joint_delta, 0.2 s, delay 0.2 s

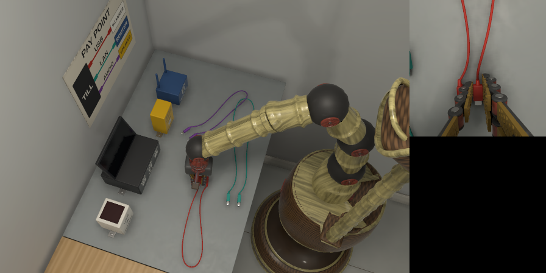R joints -26 9 17 105 0 48 96, 496 230 21, 2 0 -100, 94 35 2, 16. Torso joints 69. Camera 234 709 1408, 21 -42 -88, -90 -43 -1

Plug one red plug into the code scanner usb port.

R488376518594499321450493
